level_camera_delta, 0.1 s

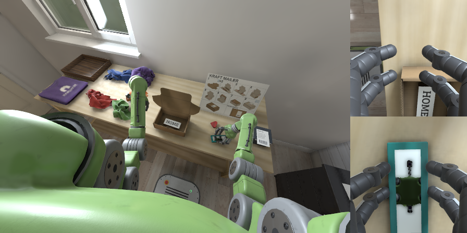R 319 797 326, -37 93 -1, -2 0 100, 41, tips 19 -29 147, 18 29 147, -18 32 147, -18 -34 148. L -222 645 454, -16 99 6, 33 0 94, 30, tips 19 23 146, 18 -23 147, -18 -23 147, -18 22 146. Base. Head 17 57. Camera 1621, 0 84 54, 100 0 0

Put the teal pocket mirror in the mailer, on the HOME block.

R500500500500500500501t500500500i500500500m500491498r500515497 L500500501500500500501t500500500i500500500m500500500r500500500 B500500500
